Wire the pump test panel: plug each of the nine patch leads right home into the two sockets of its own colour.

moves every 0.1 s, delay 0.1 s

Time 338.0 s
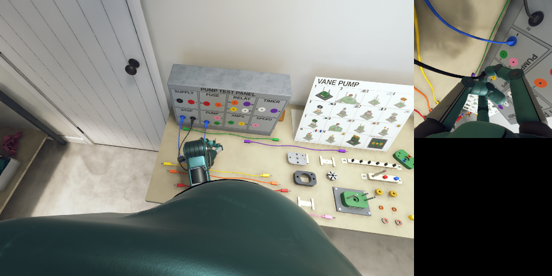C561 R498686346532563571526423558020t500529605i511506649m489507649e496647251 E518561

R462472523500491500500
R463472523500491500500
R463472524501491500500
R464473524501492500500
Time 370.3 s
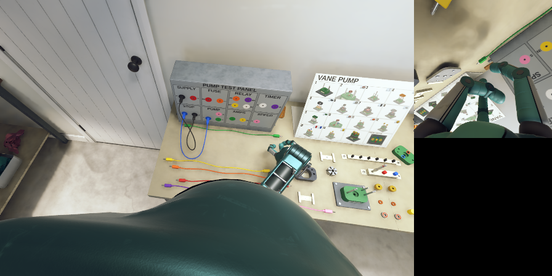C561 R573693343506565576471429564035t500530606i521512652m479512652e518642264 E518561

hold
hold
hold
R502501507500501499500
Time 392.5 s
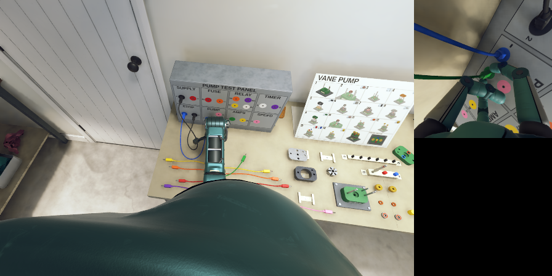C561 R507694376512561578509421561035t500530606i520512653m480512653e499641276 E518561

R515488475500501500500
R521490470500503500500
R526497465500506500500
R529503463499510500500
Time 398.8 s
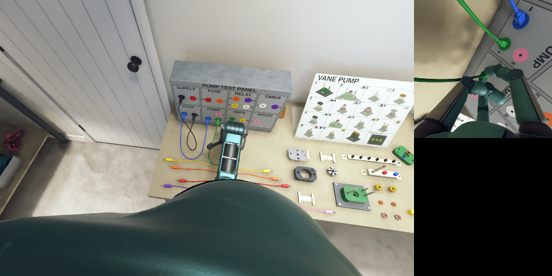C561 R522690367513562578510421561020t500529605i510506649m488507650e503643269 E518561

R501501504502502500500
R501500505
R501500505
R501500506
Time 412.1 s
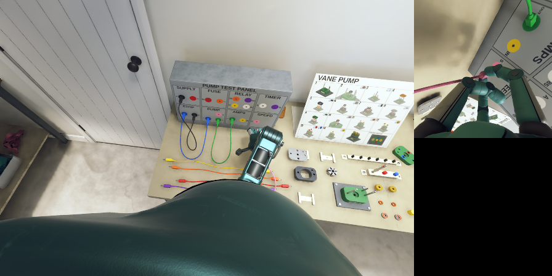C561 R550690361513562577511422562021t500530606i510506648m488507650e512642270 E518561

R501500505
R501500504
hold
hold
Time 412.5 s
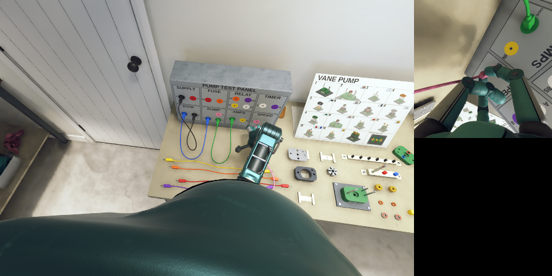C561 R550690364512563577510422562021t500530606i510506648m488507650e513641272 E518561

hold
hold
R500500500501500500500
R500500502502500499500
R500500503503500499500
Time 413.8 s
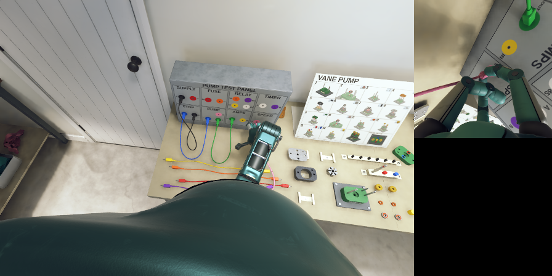C561 R551690368512560579509420559021t500530606i510506648m488507650e514640274 E518561

R501500508
R502499509
R502499511
R502500510
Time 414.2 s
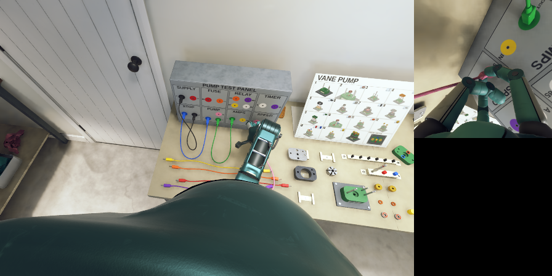C561 R551690370512560579509420560021t500530606i510506648m488507649e515639277 E518561

R502499511501500499500
R502499513
R503499515
R503499517
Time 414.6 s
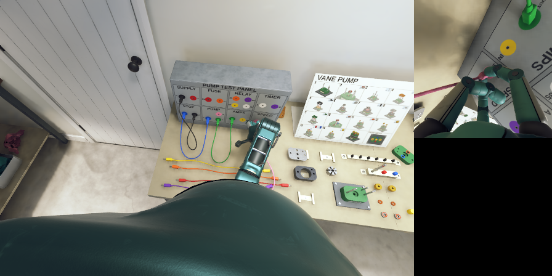C560 R551690371512560579509420560021t500530606i510506647m488507649e515638279 E518561

R503500517
R500502503500500500500
hold
Rt500499499
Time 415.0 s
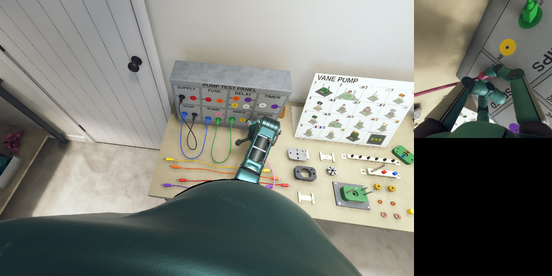C560 R551690373512560579509420560021t500530606i510506647m488507648e516638280 E518561

hold
hold
hold
R500502501
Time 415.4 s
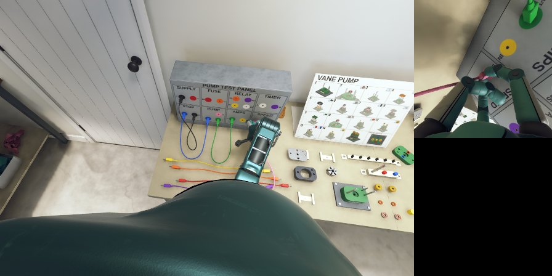C561 R551690372512560579509420560020t500529605i510506647m488507648e515638279 E518561

R500502498
R499502498
hold
hold
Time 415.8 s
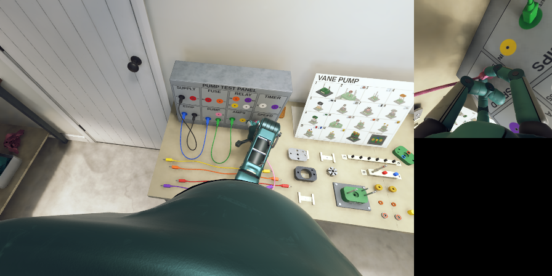C561 R551690371512560579509420559020t500529605i510506648m488507649e515638277 E518561

hold
Rt500500499i500500497m501500497
Ri509505499m491505499
Ri509505498m491505498
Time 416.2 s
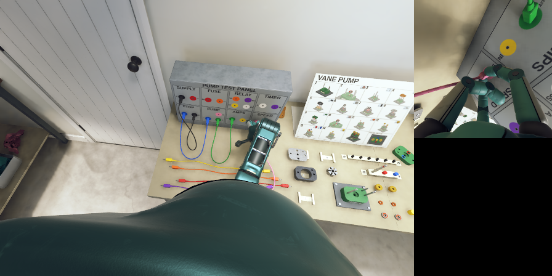C561 R551690371512560579509420560021t500529605i511506648m487507649e515638277 E518561

Ri509505498m491505498
Rt500500501i508505502m494503502
Ri503502504m499501504
Rt500501502i498499504m503498504
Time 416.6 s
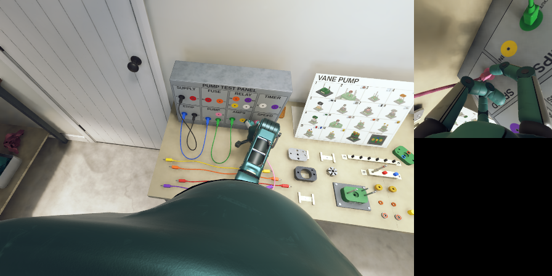C561 R551691370512561579509420560036t500529604i521512646m477513647e515638277 E518561

Ri497498503m503498503
Ri498499503m502499502
hold
hold
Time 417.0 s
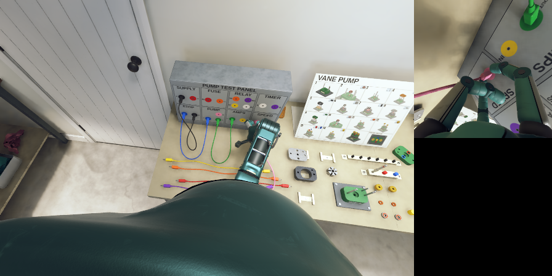C561 R551691370512561579509420560035t500530606i520512651m479512652e515638277 E518561

hold
hold
R500498496
R499495492
R498494486500497500500
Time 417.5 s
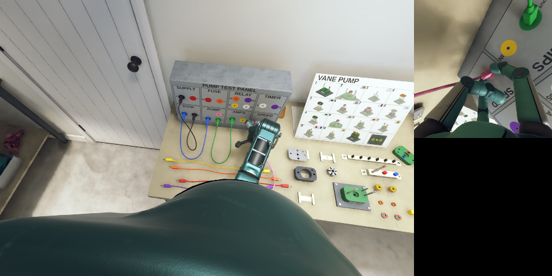C561 R551690369512561579509420560035t500530606i520512652m479512652e515639277 E518561

R498493480500494500500
R497495473499490500500
R497498469499487500500
R496502467500483500500
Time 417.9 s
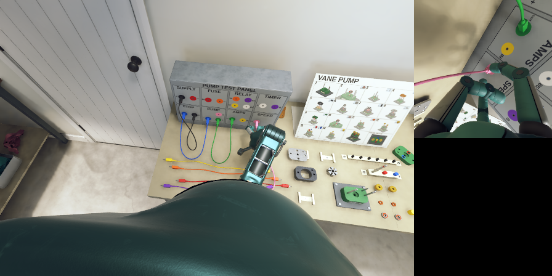C561 R549688360504561579503421561035t500530606i520512652m479512652e513641270 E518561

R496504466500481500500
R496505466499480500500
R497505466499480500500
R496505467499480500500
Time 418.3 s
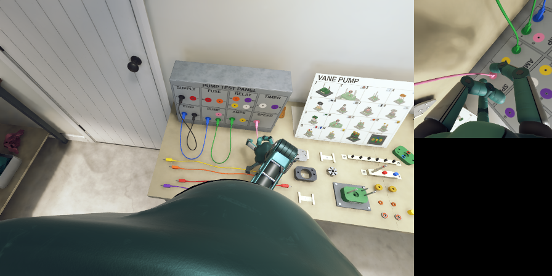C561 R547689346483562577486421560035t500530606i520512652m479512652e512644262 E518561

R496505467500480500500
R496506467499480500500
R496505467499480500500
R496505468499480500500
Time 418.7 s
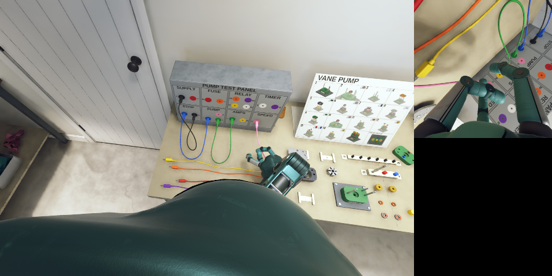C561 R545692332462562569470422555035t500530606i520512652m479512652e512645258 E518561

R496505468500480499500
R495505468500479499500
R495505468499479499500
R495505468499480500500
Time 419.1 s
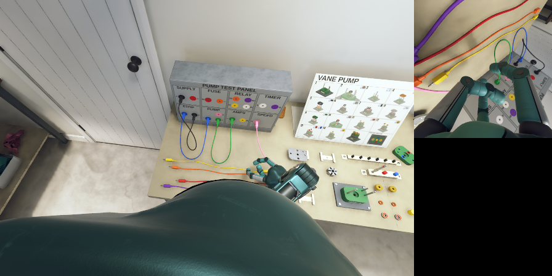C561 R542694319445563555455422544035t500530606i520512652m479512652e513645255 E518561

R495506468499480500500
R495506468499480499500
R494505469499480499500
R494504469500480500500
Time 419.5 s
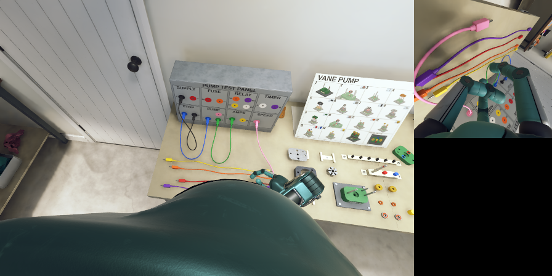C561 R539696305432564536444423530035t500530606i520512652m479512652e513645254 E518561

R495505471500481500500
R496507476500484499500
R496508481500488499500
R497508488500493500500
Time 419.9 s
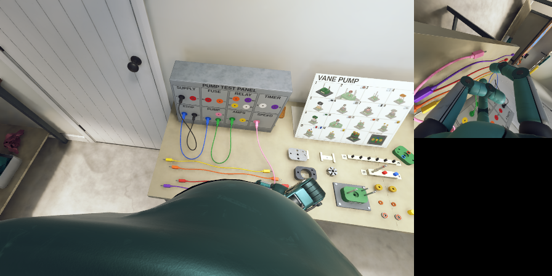C561 R537698293426564519438423515035t500530606i520512652m479512652e512645252 E518561

R498507494499496500500
R500506498
R500504500
R500502500
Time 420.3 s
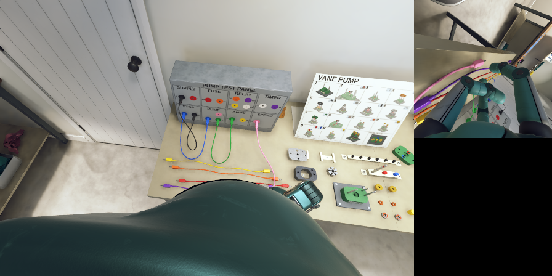C561 R537701290425564514437423512035t500530606i520512652m479512652e512645252 E518561

R500501500
hold
hold
R500502500
R500505500501500500500
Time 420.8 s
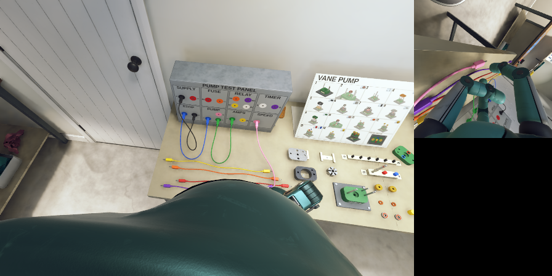C561 R537702290425564514437424512035t500530606i520512652m479512652e512645252 E518561

R499508500
R499511499
R499512499
R500511500
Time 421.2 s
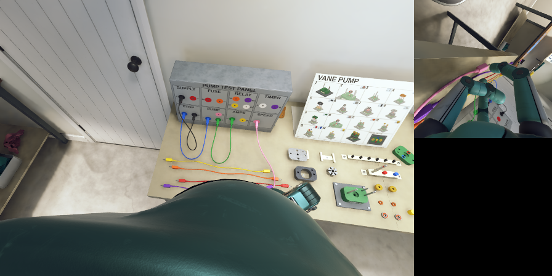C561 R536705290425564515437423512035t500530606i520512652m479512652e512645252 E518561

R500508501
R500505501
R500502500
hold
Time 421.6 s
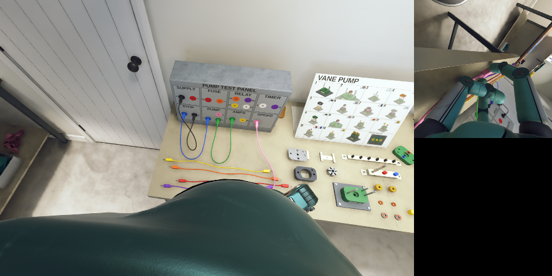C561 R536708290425564515437423512035t500530606i520512652m479512652e512645252 E518561

hold
Ri491495500m509495500
Ri482490491m517490492
Ri482489490m518489490
Ri482490488m518490488
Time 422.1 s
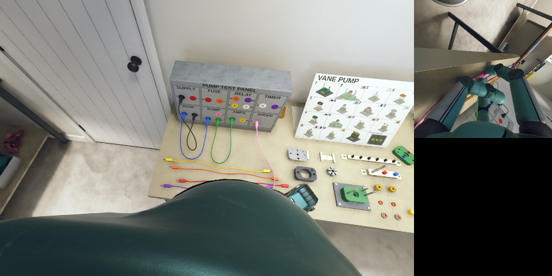C561 R536708290425564515437423512022t500530606i512507650m488507650e512645252 E518561

Ri483490488m517490488
Rm517490488
hold
Rt500500499
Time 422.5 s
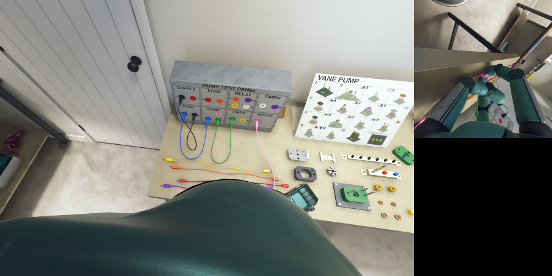C561 R536708290425564515437423512021t500530606i512507650m489506648e512645252 E518561

hold
hold
hold
hold
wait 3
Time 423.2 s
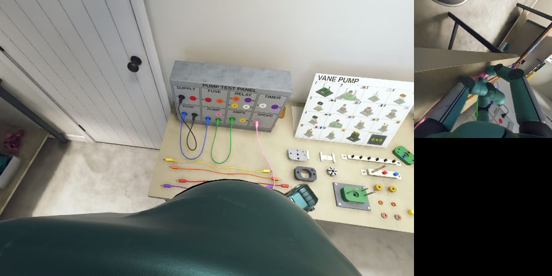C561 R536708290425564515437423512021t500530606i512507650m489506648e512645252 E518561

hold
R500497500
R499493501500501500500
R496489503500504500500
R492486507500507500500
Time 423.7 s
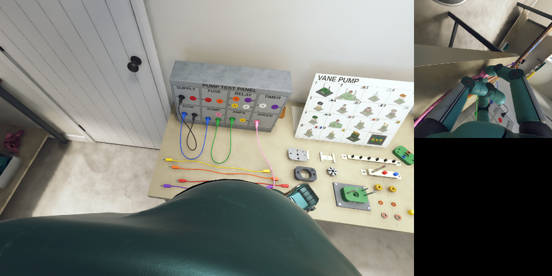C561 R536706291425564516437423512021t500530605i512507650m489506648e512645252 E518561

R488485511500510500500
R485485516500514501500
R483486519500517501500
R482487522500518501500
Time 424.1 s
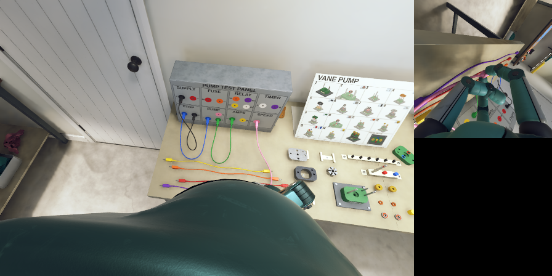C561 R531700296429564528440423523021t500530606i512507650m490506648e507646250 E518561

R482488524500518501500
R483488525500519501500
R483488525501519500500
R483487526501519500500
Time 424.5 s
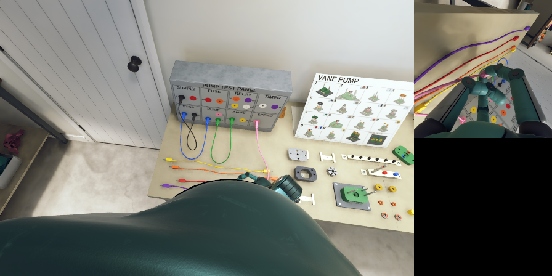C561 R524695307438564545448423538021t500530605i512507650m490506648e500647246 E518561

R483487526501519501500
R484488527500519501500
R485489527500519501500
R486489527501519501500
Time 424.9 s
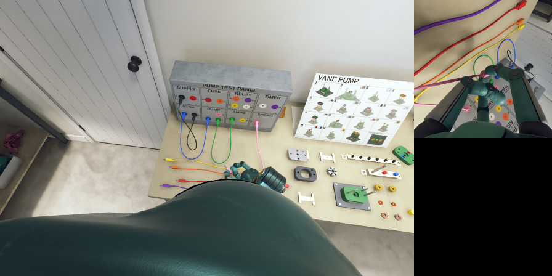C561 R518690318452564560460423550021t500530605i512507650m490506648e496647243 E518561

R488490526501519501500
R489490527501519500500
R489491529501519500500
R489492532501519501500
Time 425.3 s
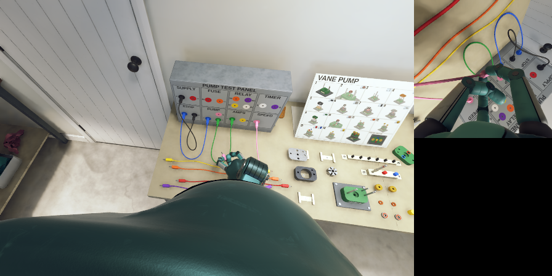C561 R513686330470563572475422558021t500530606i512507650m490506648e496647241 E518561

R490494535501519501500
R490496539500519501500
R490498543500519500500
R490499546500518500500
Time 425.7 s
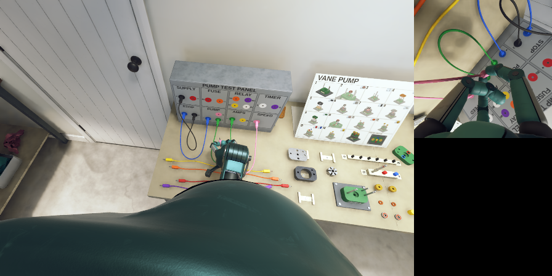C561 R510684345490563577492422562021t500530605i512507650m490506648e498647247 E518561

R491500544500517500500
R493500540501515500500
R495500532501511500500
R497500525500507501500
